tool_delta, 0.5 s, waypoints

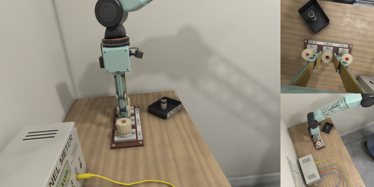R -84 344 596, 0 100 0, 5 0 -100, 48. Camera 421, -3 43 90, 100 6 0

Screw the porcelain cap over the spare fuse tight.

R500500500500500488511
